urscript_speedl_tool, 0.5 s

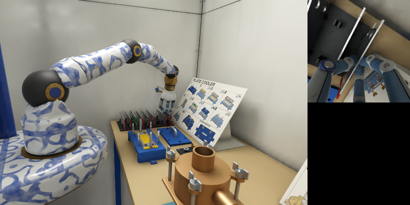R 83 321 1023, -7 98 19, 95 1 32, 0, tips 0 -9 146, 6 4 145, -4 4 145. Base. Camera 1232, 1 25 97, 100 -2 0

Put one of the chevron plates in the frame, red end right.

speedl(in_tool([-0.024, -0.018, -0.129, 0.14, -0.06, 0.03]), a=5)
rq_move(215)
set_thumb([0.000, 0.000, 0.000])
set_index([0.000, 0.000, 0.000])
set_middle([0.000, 0.000, 0.000])
set_base([0.000, 0.000, 0.000])
